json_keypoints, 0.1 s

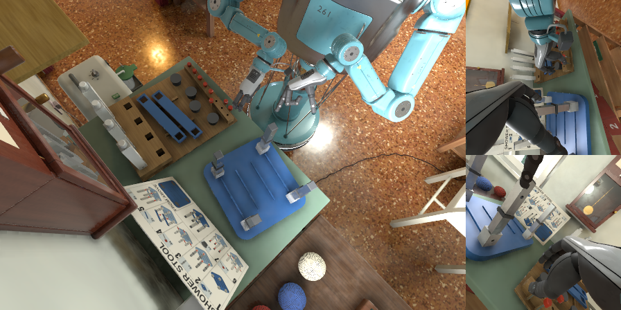R 435 -148 879, 27 -4 -96, 94 -19 27, 41, tips 15 18 124, 21 75 126, 4 74 125. L 427 24 989, 46 30 -83, -44 90 8, 71, tips 15 12 123, 15 -106 124, 6 -44 74. Base. Camera 910 -4 1732, -31 -9 -95, -48 88 7
{"right": {"points": [402.2, -143.8, 994.7, 405.9, -142.4, 870.9, 463.6, -153.8, 887.6], "thumb": [14.8, 18.2, 124.5], "index": [21.0, 75.2, 126.2], "middle": [4.0, 73.5, 124.9]}, "left": {"points": [371.4, -11.9, 1089.1, 407.0, 64.8, 992.4, 447.0, -17.2, 985.5], "thumb": [14.9, 11.9, 123.1], "index": [15.2, -105.6, 123.7], "middle": [6.1, -43.6, 74.4]}, "base": [0.0, 0.0, 0.000]}

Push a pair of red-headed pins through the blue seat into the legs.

{"right": {"points": [402.4, -143.6, 994.6, 398.7, -140.7, 868.6, 471.4, -155.1, 889.7], "thumb": [14.8, -4.8, 125.5], "index": [17.0, 99.2, 126.2], "middle": [5.0, 44.5, 92.8]}, "left": {"points": [371.3, -11.9, 1089.1, 407.1, 64.5, 992.4, 446.9, -17.1, 985.5], "thumb": [14.9, 12.1, 123.2], "index": [15.3, -104.9, 123.9], "middle": [6.2, -43.4, 74.7]}}
